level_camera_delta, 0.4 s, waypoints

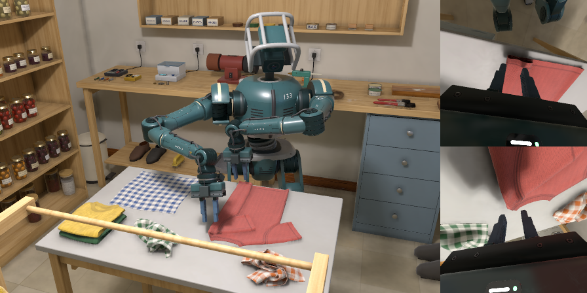R -51 800 1181, 5 90 -44, 95 -18 -25, 30. L 66 810 1494, 11 99 -4, 94 -12 -32, 30. Base. Camera 1661, -1 41 91, 100 2 0

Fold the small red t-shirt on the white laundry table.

R548441505509503505501 L547465476504500510501 B500500500
